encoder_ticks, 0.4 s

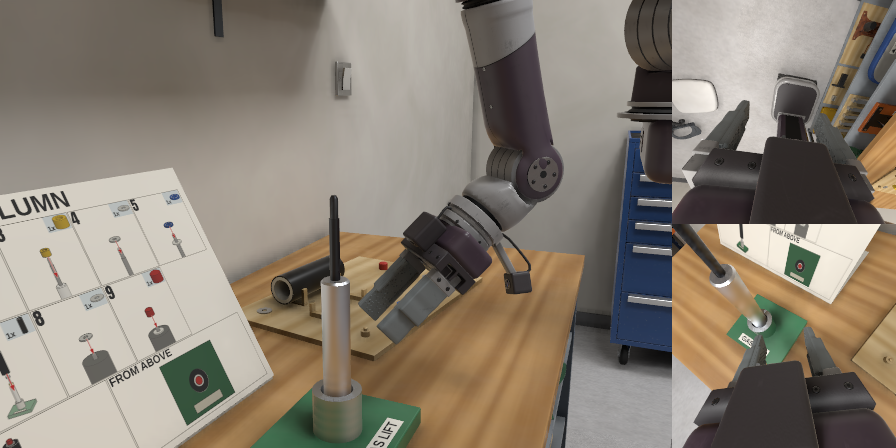R joints 43 38 45 113 5 -62 1, 330 -464 119, 48 -56 -68, -75 -66 1, 55. L joints -6 18 21 115 0 26 6, 382 158 231, 0 0 -100, 0 -100 0, 94. Torso joints 808. Base. Camera 879 -250 356, -88 -43 -22, -44 90 -2
2537,2480,2557,3329,2109,1339,2059,55,1985,2247,2291,3362,2047,2341,2111,94,808,0,0,2048

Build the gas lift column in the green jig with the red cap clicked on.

2679,2446,2518,3374,2105,1506,2060,52,1985,2248,2291,3361,2047,2341,2112,94,808,0,0,2048
